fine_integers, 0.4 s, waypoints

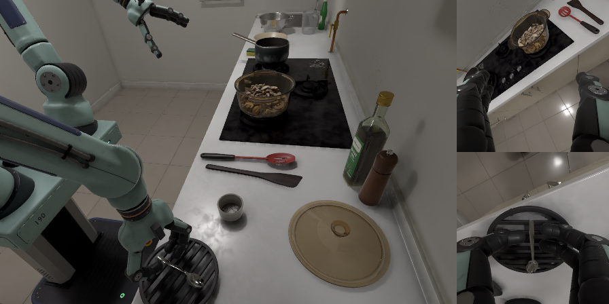R 576 -230 18, 13 -6 -99, 43 90 1, 23, tips 0 -24 159, 15 22 160, -15 22 161. L 369 503 309, 74 0 -67, -37 -83 -41, 152, tips 0 92 177, 15 -91 178, -15 -91 178. Camera 807 -479 581, -18 74 -64, 98 19 -6
57604,-22982,1771,6652,29226,-410,2318,0,-2399,15861,1517,2169,16037,-1517,2169,16063,36934,50294,30918,-25644,7699,-11361,15230,0,9205,17655,1517,-9064,17799,-1517,-9064,17799

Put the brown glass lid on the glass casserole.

57606,-22979,2728,6652,29227,-411,2446,0,-2355,15871,1517,2271,16035,-1517,2273,16060,36938,50289,30920,-25644,7700,-11361,15230,0,9206,17655,1517,-9065,17799,-1517,-9065,17799
